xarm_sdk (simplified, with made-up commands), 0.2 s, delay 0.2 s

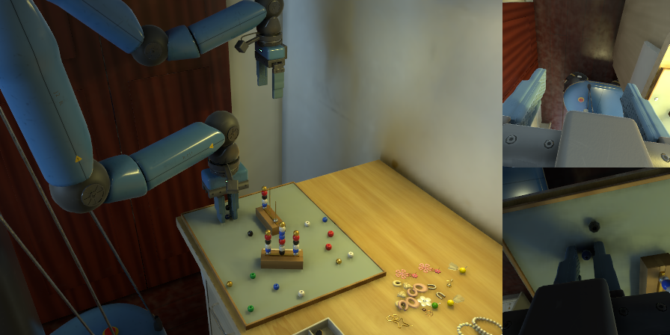R 410 -80 22, 0 0 -100, 100 5 0, 20. L 645 204 197, 0 0 -100, 0 -100 0, 94. Base. Camera 141 -957 695, 30 80 -51, 93 -37 -3
right.set_servo_cartesian([410.3, -79.8, 22.3, -179.9, -0.1, 92.7])
right.set_gripper_position(185)
left.set_servo_cartesian([645.2, 203.8, 196.6, -180.0, 0.0, 0.0])
left.set_gripper_position(850)
base.move(0.0, 0.0, 0.0)

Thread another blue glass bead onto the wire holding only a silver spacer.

right.set_servo_cartesian([410.1, -79.6, 22.7, -179.9, -0.1, 92.7])
right.set_gripper_position(77)
